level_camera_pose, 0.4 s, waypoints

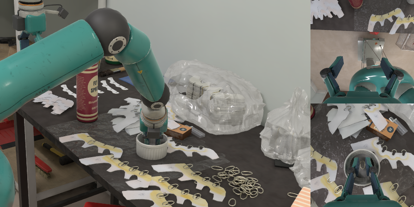R 27 678 1280, 1 83 56, 100 -2 1, 17. L -305 478 1328, 0 100 0, 61 0 -79, 96. Camera 718, 2 41 91, 100 -5 0
R507669570501583556600498501017 L424620582500600500561500421096

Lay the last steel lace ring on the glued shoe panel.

R507673570502583556600498498021
